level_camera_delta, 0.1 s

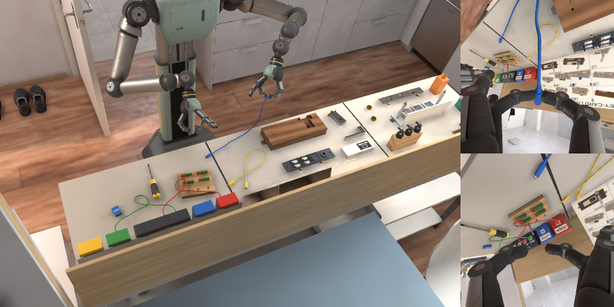R -60 1385 1250, 18 65 -74, 95 -31 -5, 25, tips 0 -23 129, 23 100 131, 0 20 130, -23 100 131. L 264 1286 1388, -21 68 -70, 97 7 -22, 7, tips 0 15 129, 23 -76 146, 0 -10 131, -23 -76 145. Base. Camera 1558, 6 77 63, 100 -7 0

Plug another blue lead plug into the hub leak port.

R521521500517515500499t500501500i500503497m500501500r500503497 L501501500500500500493t500490494i500500500m500516490r500500500 B500500500
